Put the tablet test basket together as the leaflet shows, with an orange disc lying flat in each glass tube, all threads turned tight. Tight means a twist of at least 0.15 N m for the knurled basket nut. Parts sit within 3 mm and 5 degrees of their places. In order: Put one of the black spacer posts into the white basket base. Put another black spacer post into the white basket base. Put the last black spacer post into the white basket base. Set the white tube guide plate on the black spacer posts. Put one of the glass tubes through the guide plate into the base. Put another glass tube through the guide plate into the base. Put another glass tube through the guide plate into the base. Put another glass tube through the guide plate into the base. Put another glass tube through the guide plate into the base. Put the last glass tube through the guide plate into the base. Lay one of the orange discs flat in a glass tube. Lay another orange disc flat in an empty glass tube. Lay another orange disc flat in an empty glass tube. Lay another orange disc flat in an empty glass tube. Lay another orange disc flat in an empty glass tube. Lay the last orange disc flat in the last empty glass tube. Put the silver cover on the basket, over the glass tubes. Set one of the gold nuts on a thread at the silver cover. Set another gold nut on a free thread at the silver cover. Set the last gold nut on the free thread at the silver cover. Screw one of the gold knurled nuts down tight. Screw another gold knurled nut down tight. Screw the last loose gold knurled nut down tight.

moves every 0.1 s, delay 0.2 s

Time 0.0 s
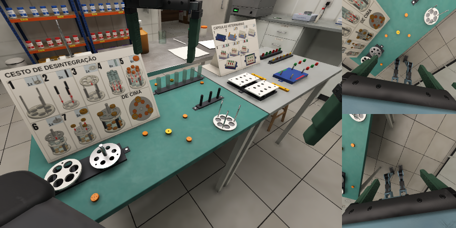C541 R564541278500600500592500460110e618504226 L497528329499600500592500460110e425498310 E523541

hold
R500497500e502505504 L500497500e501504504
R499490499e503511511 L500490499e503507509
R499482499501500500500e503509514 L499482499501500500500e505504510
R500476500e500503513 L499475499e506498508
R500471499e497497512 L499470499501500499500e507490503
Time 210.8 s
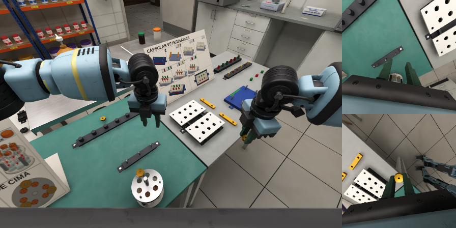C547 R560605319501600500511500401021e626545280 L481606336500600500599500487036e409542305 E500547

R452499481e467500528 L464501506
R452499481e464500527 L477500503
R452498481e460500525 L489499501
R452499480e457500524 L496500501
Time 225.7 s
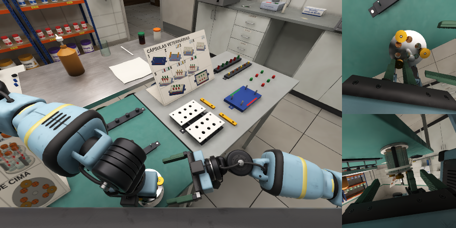C547 R496617291405528488513500401110e618591268 L478618279500600500600500496021e405551303 E500547

hold
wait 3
L500502500500500500510
L500502500500500500508
hold
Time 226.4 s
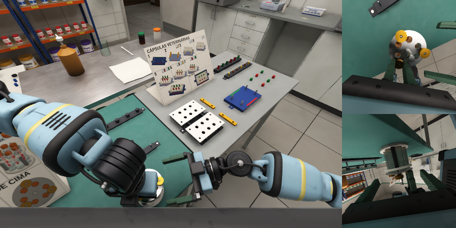C547 R496617291404526488513500401110e618592266 L478618279500600500600500496021e406551303 E500547

hold
R496504499 L500500500500493500500
R490510498 L500500500500482500500
R484513498 L500500500499468499500e498504499
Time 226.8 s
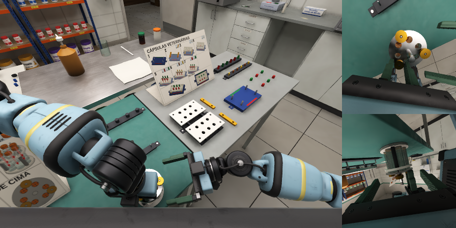C547 R496617291404526488513500401110e618592266 L478619279500600500600500496029e406551303 E500547

R480513498500500501500 L500500501500455499500
R479512497 L499500501500448500500
R479508497 L500500500499446500500
R481505498 L500500500500445500500
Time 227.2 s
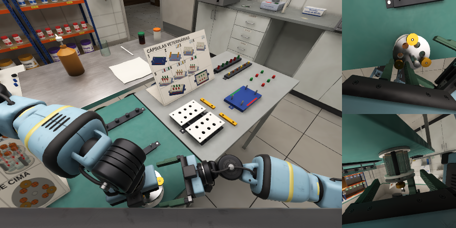C547 R489621290404526488513500401110e613596268 L478618279500600500591500541029e405553303 E500547

R484505498e487501511 L500500500500445500500e498510497
R489503499e491499508 L500500500500445499500
R495501499 L500500500500445499500
L500501499499445500500
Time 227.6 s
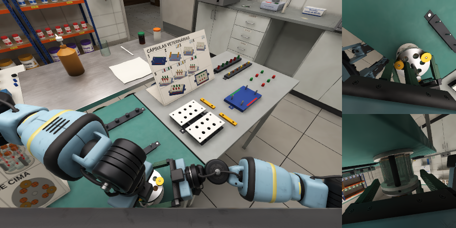C547 R481625289404525488513500401110e606599272 L478618279500600500532500595029e404558302 E500547

L500501500499445500500e500511498
L500500501500446500500
L500500500500445500500
L500500500500445500500
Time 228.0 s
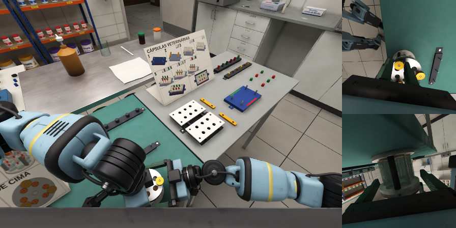C547 R480625288404525488513500401110e605599273 L478619279500600500451500587029e403564300 E500547

L500500500500445500500
L500500500500458500500e499508497
L500501500500480500500
L500500500500495500500
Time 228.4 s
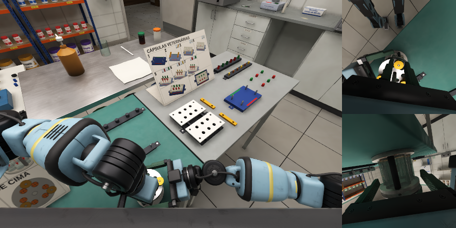C547 R480625288404525488513500401110e605599273 L478618279500600500402500522029e403570298 E500547

hold
hold
R500500500500500500460
R500500500500500500460
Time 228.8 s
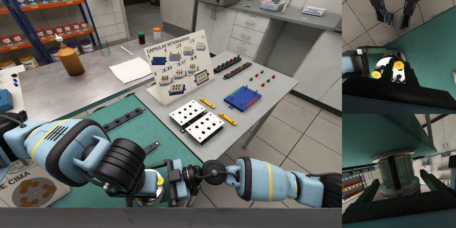C547 R480625288404525488513500401110e605599273 L478619279500600500400500504029e403570298 E500547

R500500500500500500460
R500500500500499500490
R500500500500499500490
R500500500500500500490
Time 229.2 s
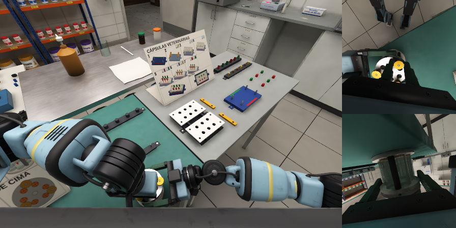C547 R480625289404525488513500401094e605599273 L478618279500600500400500504029e403570298 E500547

hold
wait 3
L500499500500500500471
L501497500500502500500
L501497500500513500500
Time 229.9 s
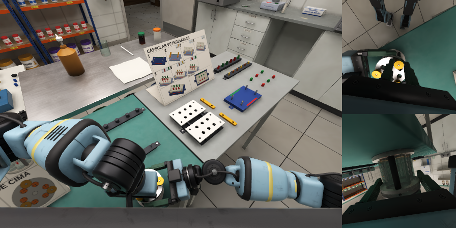C547 R480625289404526487513500401093e605599273 L478618279500600500400500504029e403570298 E500547

L501498500500527500500
L500498500501541500500
L500498500501551500500
L500498500501554500500e500484505
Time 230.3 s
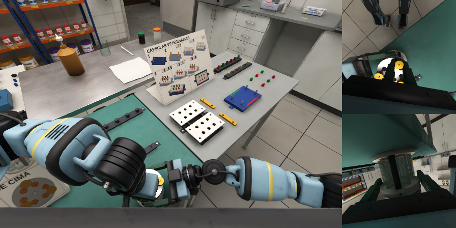C547 R480625289404525487513500401093e605599273 L479618279500600500403500525021e404569299 E500547

L500498500500555500500
L500498500500555500500
L500498500501555500500
L500498500501555500500e502485504
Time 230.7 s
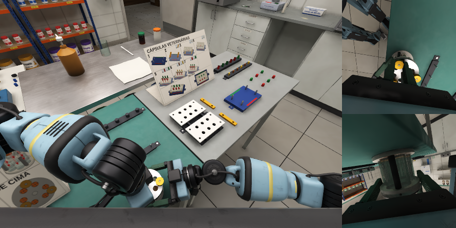C547 R480625288404525487513500401093e605599273 L478618279500600500450500587021e404563300 E500547

L501498500501555500500
L501498500501555500500
L500498500501555500500
L500498500501555500500
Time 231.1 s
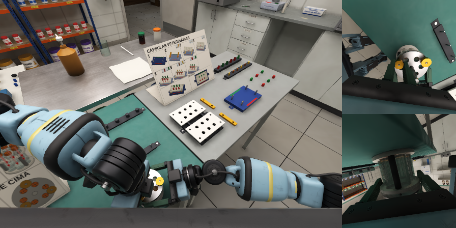C547 R480625288404525487513500401093e605599273 L479618279500600499531501595021e404558302 E500547

L500498500501555500500e502485503
L500497500501554500500
L500497500501555500500
L500498500501556500500
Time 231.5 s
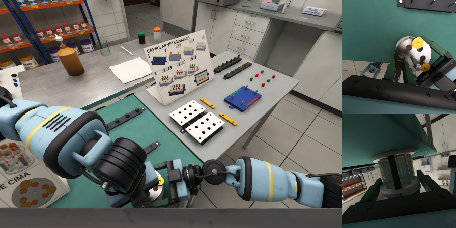C547 R480625288404525487513500401093e605599273 L479618279500600499591500541021e405554303 E500547

L500498500501555500500e503486502
L501498500501555500500
L501498500501555500500
L500498500501554500500
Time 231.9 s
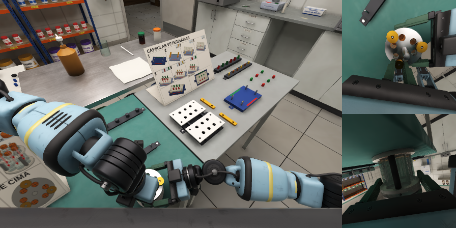C547 R480625288404525487513500401093e605599273 L478618279500600500592500460021e406549304 E500547

L500498500501555500500
L500498500501555500500e503486501
L500497500501551500500
L501497500501532500500
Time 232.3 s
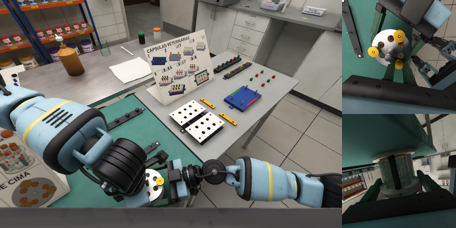C547 R480625288404525487513500401093e605599272 L478618279500600500532500405021e407545304 E500547

L501498500500511500500
hold
hold
L500498500501488499510
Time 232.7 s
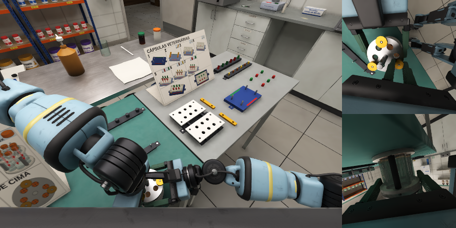C547 R480625288404525487513500401093e605599272 L478618279499600500483500401021e408542304 E500547

L500498500501474499508
L500498500500460500500
L500500500499450500500e498507500
L500501500499446500500
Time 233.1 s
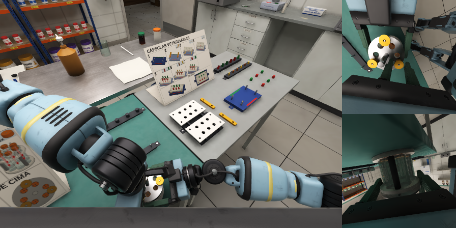C547 R480625289404526487513500401093e605599273 L479618279500600500502500400029e408542304 E500547

L499501500500445500500
L499500501500445500500
L500500500499445500500
L500500500500445499500e498508498
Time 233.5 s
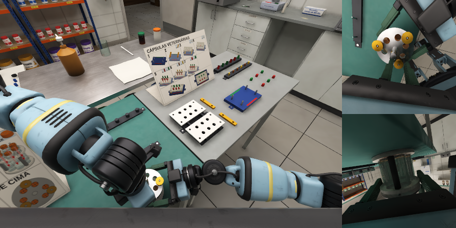C547 R480625288404526487513500401093e605599273 L479618279500600500573500431029e407546304 E500547

L500500500500446500500
L500500500500445500500
L500500500499445500500
L500500500500445499500
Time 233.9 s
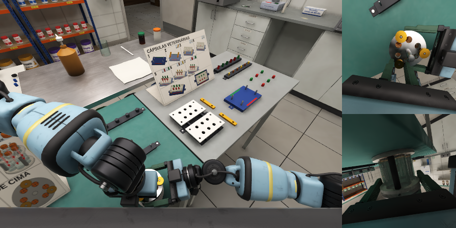C547 R480625289404526487513500401093e605599273 L479618279500600500600500507029e406551303 E500547

L500500500500446499500e498509498
L500500500500446500500
L499500501499445500500
L500500500500445499500
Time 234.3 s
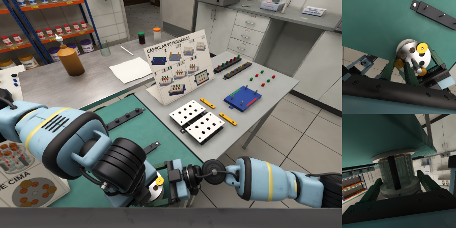C547 R480625288404526487513500401093e605599273 L479618279500600500562500579029e405556302 E500547

L500500500500445500500e499510497
L500500500500445500500
L500500500500445500500
L500501500499445499500e499512497
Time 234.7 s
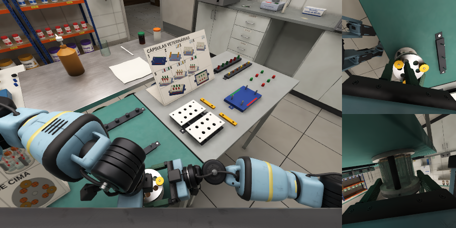C547 R480625289404526487513500401093e605599273 L479618279500600500482500598029e404561301 E500547

L500500500500446499500
L500500500500446500500
L500500500500446500500
L500500500500445500500e500511496
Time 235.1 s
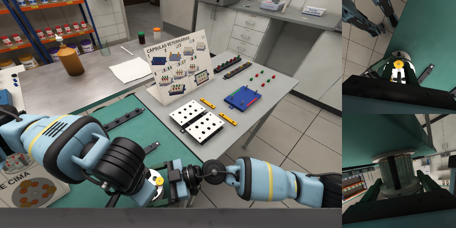C547 R480625288404526487513500401093e605599273 L478618279500600500415500553029e403566299 E500547

L500500500500448500500
L500500500500468500500
L500501500500490500500
hold
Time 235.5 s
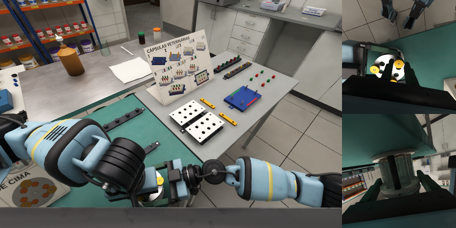C547 R480625289404526487513500401093e605599273 L479618279500600501403500474029e404572298 E500547

L500500500
L500500500500502500471
L500500500500512500500
L500500500500525500500
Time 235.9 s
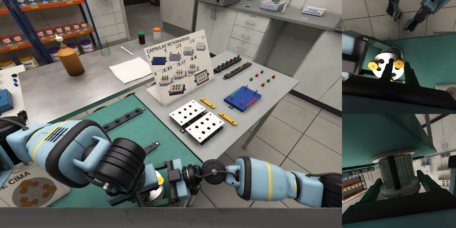C547 R480625289404526487513500401093e605599273 L479618279500600501406500466029e404573297 E500547

L500500500500539500500
L500500500500549500500e500486505
L500500500500553501500
L500500500500555501500
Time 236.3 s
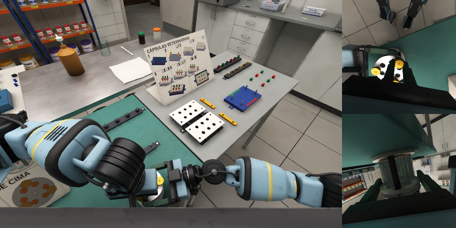C547 R480625289404526487513500401093e605599273 L479618279500600500400500501021e403571298 E500547

L500499500500556500500
L499499500501554500500
L500499500501555500500e501485504
L500499500501555501500
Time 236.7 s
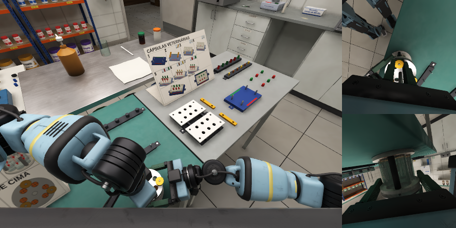C547 R480625288404525487513500401093e605599273 L479618279500600500433500574021e403565300 E500547

L500499500501555501500
L500499500501555500500
L500499500501555500500e502486503
L500499500501555500500
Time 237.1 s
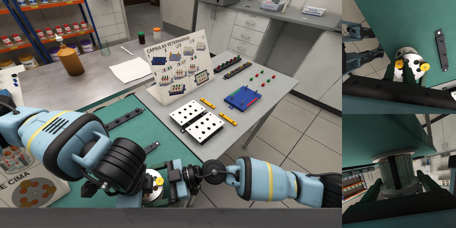C547 R480625288404525487513500401093e605599273 L479618279500600500510500600021e404559301 E500547

L500499500501555500500
L500499500501555500500
L501499500501554500500
L501499501501555500500e504486503
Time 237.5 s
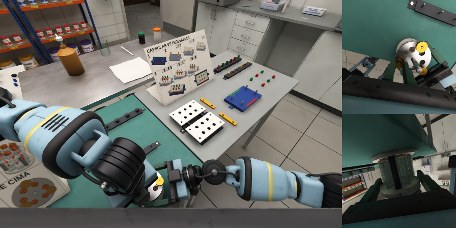C547 R480625288404526487513500401093e605599273 L478618279500600500581500559021e404554302 E500547

L501499501501555500500
L500499501501555500500
L500499500501555500500
L500499500501555500500e504487501
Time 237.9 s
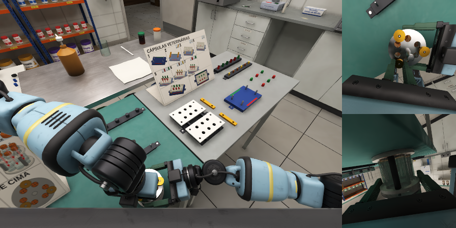C547 R480625288404525487513500401093e605599273 L478618279500600499598500480021e406549303 E500547

L501499500501555500500
L501499500501555500500
L501499500501555500500
L500499500501551499500e503488500
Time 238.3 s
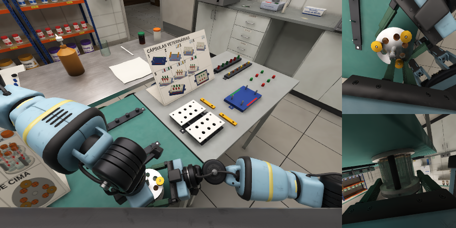C547 R480625289404526487513500401093e605599273 L478618279500600500551500414021e407545304 E500547

L501499500501532499500
L501499500501512500500
hold
hold
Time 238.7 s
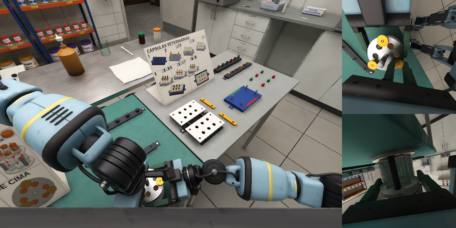C547 R480625288404525487513500401093e605599273 L478618279500600500485500401021e408541304 E500547

L500499500500487500510
L500499500500473500508
L500499500500460500500
L500500500500450500500
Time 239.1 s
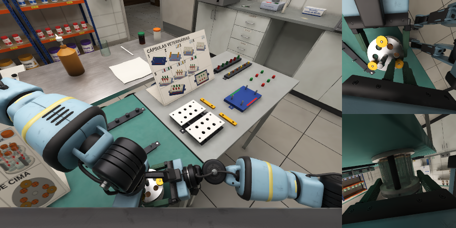C547 R480625288404525487513500401093e605599273 L478618279500600500490500401025e408541304 E500547

L500500500500446499500
L499501500500445500500e497509499
L500500500500445500500
L500500500500445500500
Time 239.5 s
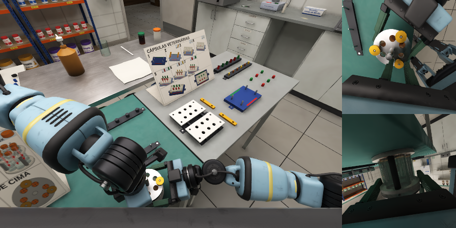C547 R480625288404525487513500401093e605599273 L479618279500600500557500418029e407546304 E500547

L500500500499445499500
L500500500499445499500e497509498
L500500500500445500500
L500500500500445500500
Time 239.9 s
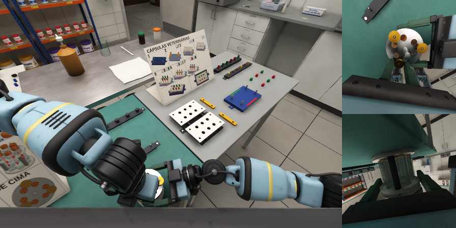C547 R480625289404526487513500401093e605599273 L479618279500600500599500487029e405550303 E500547

L500500500500445500500
L499500500499445500500
L500501500499445499500e497509497
L500501501500445500500
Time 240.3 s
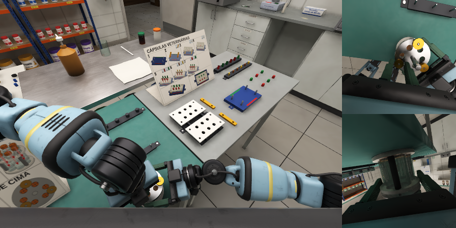C547 R480625288404526487513500401093e605599273 L479618279500600500576500565029e405555303 E500547

L500500500500446500500
L500500500500446500500
L500500500500446500500
L500500500500445500500e499510497
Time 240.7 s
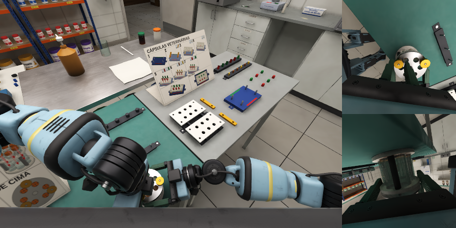C547 R480625289404526487513500401093e605599273 L479618279500600500503500600029e404560301 E500547

L500500500500445499500
L500500500500445499500
L500500500500446500500
L500500500500445500500e501511498
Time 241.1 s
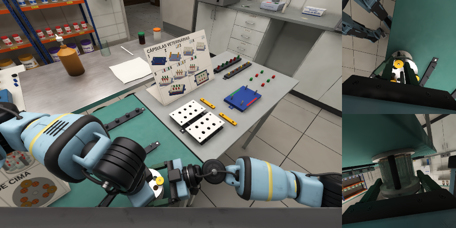C547 R480625289404526487513500401093e605599273 L479618280500600500428500569029e403565300 E500547

L500500500499445500500
L499500500499448500500
L499500500500468500500
hold
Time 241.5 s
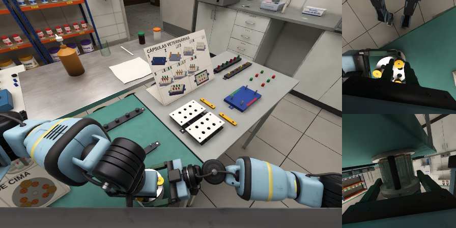C547 R480625289404525487513500401093e605599273 L479618279500600500400500493029e403571298 E500547

L501500500500499500500
L501501500500500500500
hold
L500500500500500500471
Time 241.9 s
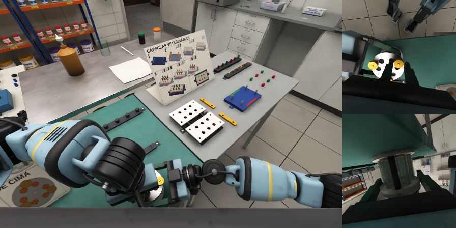C547 R480625289404526487513500401093e605599273 L479618279500600500406500465029e404573297 E500547

hold
L501500500500502500500
L501500500500512500500
L501500500500525500500
